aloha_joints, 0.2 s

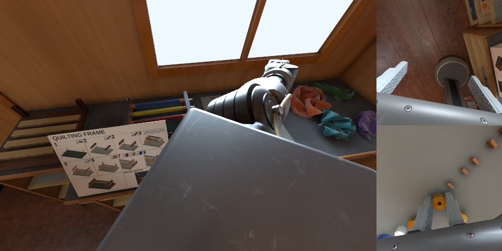R joints 134 114 -145 22 -70 6 -173, -27 -837 23, 0 0 -100, 0 -100 0, 23. L joints 135 33 -130 94 -76 35 142, 539 333 417, 0 0 -100, 0 -100 0, 110. Torso joints 864. Base. Head -64 53. Camera 83 -68 702, 26 -55 -80, -90 -44 0
[2.352, 0.576, -2.270, 1.634, -1.323, 0.617, 2.476, 1.00, 2.343, 1.987, -2.526, 0.385, -1.215, 0.096, -3.017, 0.21, 0.864, 0.000, 0.000, 0.000, -1.120, 0.919]

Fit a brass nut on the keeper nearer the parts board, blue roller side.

[2.356, 0.577, -2.271, 1.633, -1.325, 0.620, 2.472, 1.00, 2.090, 2.016, -2.286, 0.646, -1.259, 0.055, -2.884, 0.00, 0.862, 0.000, 0.000, 0.000, -1.120, 0.919]
